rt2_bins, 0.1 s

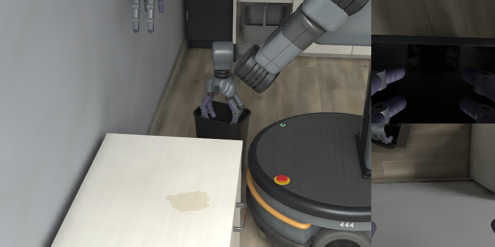R 614 -56 683, 0 0 -100, 0 100 0, 151, tips 22 -87 176, 22 87 176, -22 87 176, -22 -87 176. L 408 -262 219, 0 0 -100, -94 35 0, 70, tips 22 45 176, 22 -45 176, -22 -45 176, -22 45 176. Camera 229 1717 1341, 14 -86 -50, -99 -14 -2

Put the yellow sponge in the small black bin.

0 128 128 128 128 128 128 0 128 128 128 128 128 128 128 128 128 128 128 128 128 128 136 128 128 128 139 128 128 128 128 128 128 128 128 128 128 128 128
